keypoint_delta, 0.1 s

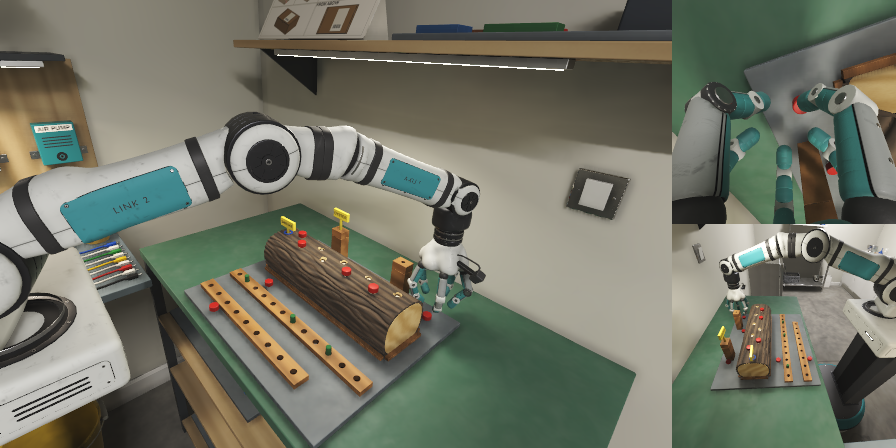R 250 493 659, 0 100 0, -87 0 50, 54, tips 0 -35 146, 33 -11 147, 20 28 146, -20 28 146, -33 -11 146. Base. Camera 561, 2 43 90, 100 -4 0

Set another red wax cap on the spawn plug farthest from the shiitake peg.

R500510499503500497495500502t500500500i500500500m500500500r500500500l500500500
